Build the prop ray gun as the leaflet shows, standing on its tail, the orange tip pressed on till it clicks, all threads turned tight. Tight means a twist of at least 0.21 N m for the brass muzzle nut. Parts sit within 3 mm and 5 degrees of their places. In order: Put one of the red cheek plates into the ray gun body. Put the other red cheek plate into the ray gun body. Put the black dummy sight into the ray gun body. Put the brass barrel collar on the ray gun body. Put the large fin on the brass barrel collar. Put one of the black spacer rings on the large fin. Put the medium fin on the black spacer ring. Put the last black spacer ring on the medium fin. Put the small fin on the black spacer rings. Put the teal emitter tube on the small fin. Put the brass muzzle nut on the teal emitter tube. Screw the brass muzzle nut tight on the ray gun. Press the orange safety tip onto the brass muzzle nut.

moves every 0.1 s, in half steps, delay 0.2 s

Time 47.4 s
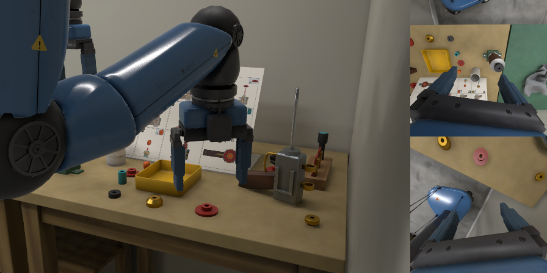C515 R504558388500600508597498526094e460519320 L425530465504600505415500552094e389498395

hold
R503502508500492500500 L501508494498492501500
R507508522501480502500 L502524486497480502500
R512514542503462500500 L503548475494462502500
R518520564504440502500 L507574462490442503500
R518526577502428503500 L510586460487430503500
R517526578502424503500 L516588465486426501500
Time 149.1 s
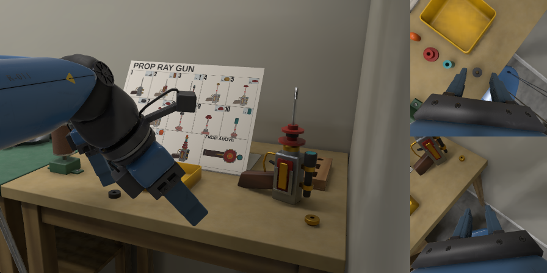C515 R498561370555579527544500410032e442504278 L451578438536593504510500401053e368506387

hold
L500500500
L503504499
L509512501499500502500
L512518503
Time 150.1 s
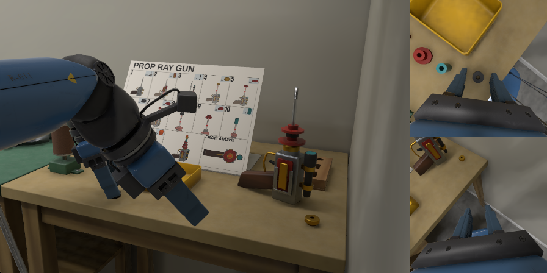C515 R498561370555579527544500410032e442504278 L454585439535593504510500401053e371508391

hold
hold
L500500500500500500460
L500500500500500500460
L500498500500500500460
L500498500500500500460
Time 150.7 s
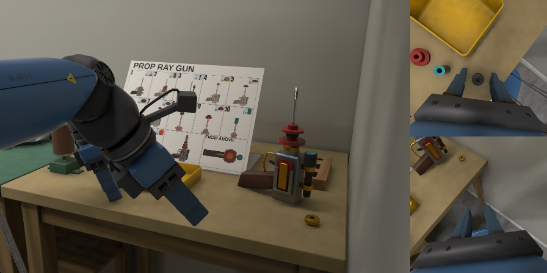C515 R498561370555579527544500410032e442504278 L454586439535593504510500401053e371508391

L498500499500500500470
hold
L500492500
L500476500
L506456502501496498500
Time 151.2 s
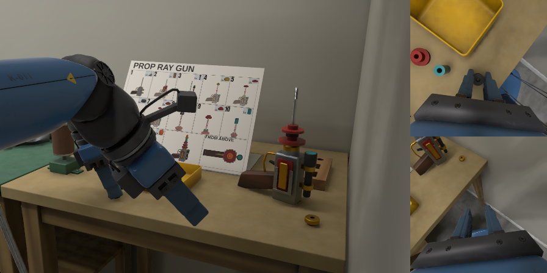C515 R498561370555579527544500410032e442504278 L454586439536593504510500401026e371508391

L516438505502490494500
L537432505503492492500
L562434504502502497500
L579436503501510498500
L586438503499510497500
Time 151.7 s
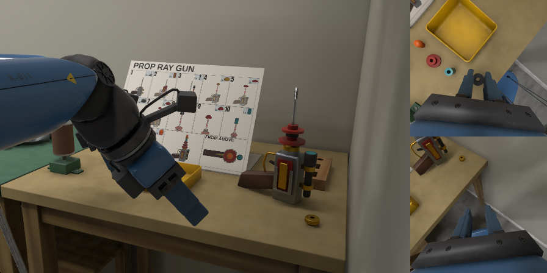C515 R498561370555579527544500410032e442504278 L458573440539592507515501401026e369508392

L587440501498510499500
L585440500500510500500
L585442500500508500500
L585442500500508500500
L584442502500508500500
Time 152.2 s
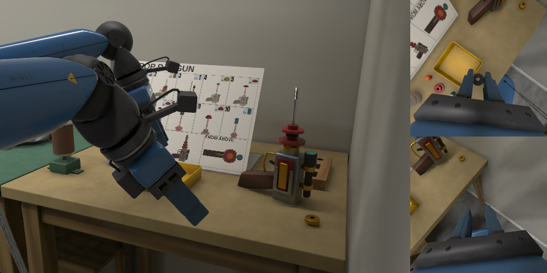C515 R498561370555579527544500410032e442504278 L481556440540592504506502400026e385514405

L584442502500506500500
L587442501498506499500
L587442501498508499500
L587444501499508502500
L587444501499506502500
